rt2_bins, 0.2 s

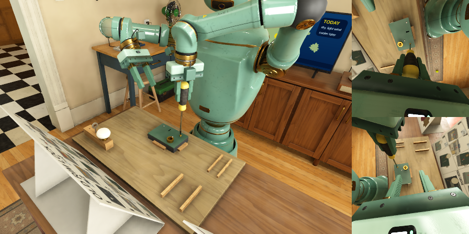R 474 -57 239, 14 68 -72, 98 0 19, 46. L 420 60 211, 0 0 -100, -88 47 0, 29. Base. Camera 938 426 551, -66 -50 -56, -62 78 4

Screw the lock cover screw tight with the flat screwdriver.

0 128 128 128 128 128 128 148 128 128 126 128 128 128 254 128 128 128
